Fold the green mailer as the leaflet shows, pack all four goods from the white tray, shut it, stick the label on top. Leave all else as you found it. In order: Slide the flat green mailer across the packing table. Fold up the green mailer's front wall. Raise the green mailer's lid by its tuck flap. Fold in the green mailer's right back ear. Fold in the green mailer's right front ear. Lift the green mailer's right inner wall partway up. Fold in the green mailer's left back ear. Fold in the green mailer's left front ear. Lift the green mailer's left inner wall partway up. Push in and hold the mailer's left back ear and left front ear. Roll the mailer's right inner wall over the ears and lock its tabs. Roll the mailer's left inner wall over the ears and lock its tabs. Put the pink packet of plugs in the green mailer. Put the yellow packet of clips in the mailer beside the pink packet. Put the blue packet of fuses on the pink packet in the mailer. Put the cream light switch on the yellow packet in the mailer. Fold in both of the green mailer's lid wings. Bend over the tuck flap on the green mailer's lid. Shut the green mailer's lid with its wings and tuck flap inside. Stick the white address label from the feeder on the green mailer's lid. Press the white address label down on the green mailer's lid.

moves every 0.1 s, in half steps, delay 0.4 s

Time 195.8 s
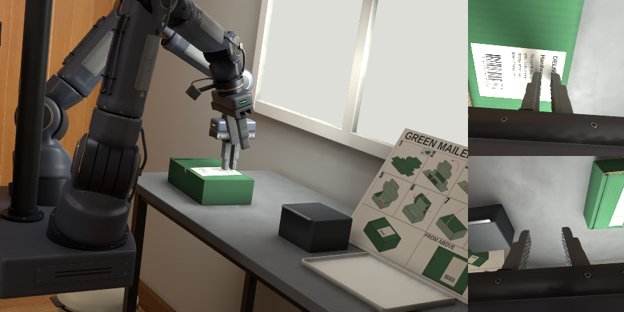C511 R513580681530594516454500589041e457498608 L508607732503600502588496546012e440513711

L498508498
L500506498
L500506498
hold
L498502498
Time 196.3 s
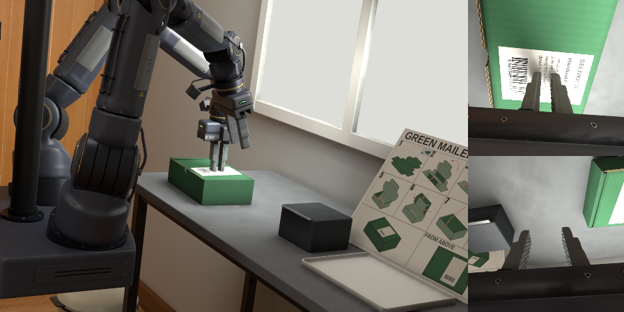C511 R513580681531594516454500589041e457498608 L501608729503600502588496546012e434510710

L498492498
L487488492
L467486483
L458494479
L464504480
L478512487
L489512494
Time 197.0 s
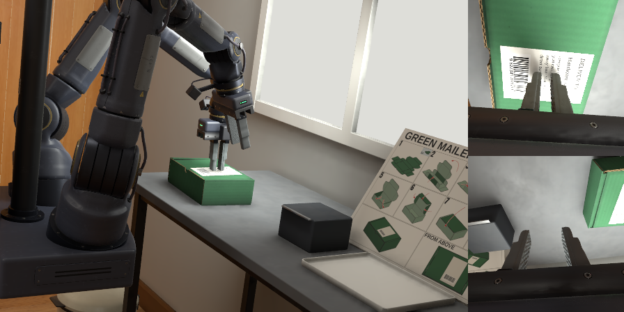C511 R513580681531594516454500589041e457498608 L501607728503600502588496546012e433509710

L496508499
L498506498
hold
L498506498
hold
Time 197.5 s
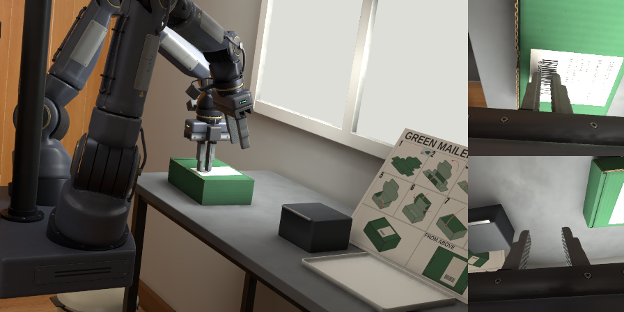C511 R513580681531594516454500589041e457498608 L493609725503600502588496546012e428506709

hold
L498482500e495496493
L492456503500498502528e480490491
L479430518500488500500e457482499
L461424535498474500500e444482505
L443428550498464502500
L433438560498458502500
